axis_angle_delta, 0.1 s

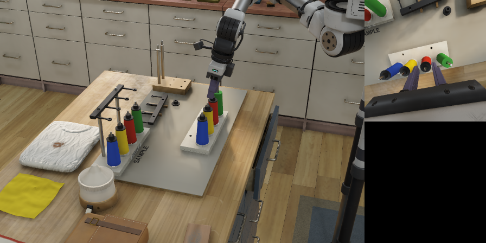R 607 158 146, 20 0 -98, 2 -100 0, 32. Base. Camera 234 1516 897, 28 -80 -52, -95 -33 -1

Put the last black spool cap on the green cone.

position: 1.7 -1.2 1.6; rotation: -0.63 -0.04 -0.77 0.1; gripper: 4.0
base: 0.0 0.0 0.0
